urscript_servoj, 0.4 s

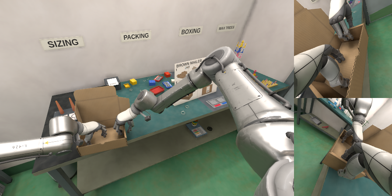R joints 86 51 -122 93 -5 16 81, 613 -103 862, 4 7 -100, 20 98 7, 24, tips 15 31 134, 26 70 135, 6 70 135, -11 43 76. L joints 73 45 -98 103 48 -28 41, 635 42 838, 2 0 -100, -56 83 -1, 65, tips 12 -9 133, 25 -90 135, 7 -90 135, -11 -43 69. Torso joints 733. Base. Head -23 37. Camera 130 -34 1447, 74 -31 -60, -39 -92 0
servoj([1.4997, 0.8974, -2.1234, 1.6175, -0.0830, 0.2723, 1.4115]) # right
rq_move(197) # right
set_thumb([0.015, 0.031, 0.134]) # right
set_index([0.026, 0.070, 0.135]) # right
set_middle([0.006, 0.070, 0.135]) # right
set_ring([-0.011, 0.043, 0.076]) # right
servoj([1.2715, 0.7927, -1.7067, 1.7958, 0.8351, -0.4970, 0.7095]) # left
rq_move(94) # left
set_thumb([0.012, -0.009, 0.133]) # left
set_index([0.025, -0.090, 0.135]) # left
set_middle([0.007, -0.090, 0.135]) # left
set_ring([-0.011, -0.043, 0.069]) # left
set_torso([0.733])
set_base([0.000, 0.000, 0.0000])
set_head([-0.3956, 0.6447])

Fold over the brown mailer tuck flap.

servoj([1.3919, 1.0481, -1.9118, 1.7151, -0.0466, 0.3025, 1.3199]) # right
rq_move(198) # right
set_ring([-0.010, 0.042, 0.075]) # right
servoj([1.2486, 0.7882, -1.7038, 1.7867, 0.8098, -0.4952, 0.7136]) # left
rq_move(101) # left
set_thumb([0.012, -0.012, 0.134]) # left
set_index([0.026, -0.090, 0.136]) # left
set_ring([-0.011, -0.044, 0.069]) # left
set_base([0.000, 0.000, 0.0005])
